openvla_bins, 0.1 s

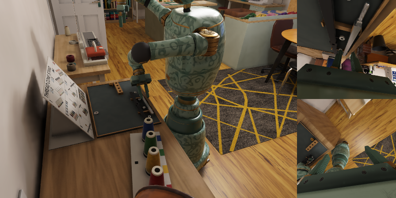R -178 -522 1417, -1 84 54, 8 -54 84, 110. L -22 -16 1146, 23 96 -18, 94 -17 29, 26. Base. Camera 666, 1 -84 -54

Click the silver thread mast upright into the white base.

128 128 128 128 128 128 255 128 133 131 128 128 128 61 128 128 128
